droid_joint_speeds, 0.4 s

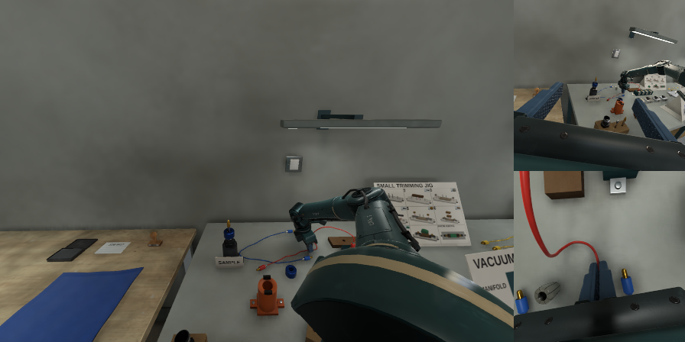R joints 76 83 -112 65 -96 65 118, 294 -700 22, -21 -27 -94, -78 63 -1, 3. L joints 25 25 7 131 -83 76 -21, 383 111 400, 28 -96 -7, -96 -28 -3, 110. Torso joints 470. Base. Head -51 18. Camera 88 -72 592, 60 -74 -32, -78 -63 0

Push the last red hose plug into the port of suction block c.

[-0.04, -0.01, -0.01, -0.07, 0.05, -0.03, -0.03, 1.00, 0.00, 0.00, 0.00, 0.00, 0.00, 0.00, 0.00, 0.00, 0.000, 0.000, 0.000, 0.000, 0.00, 0.00]
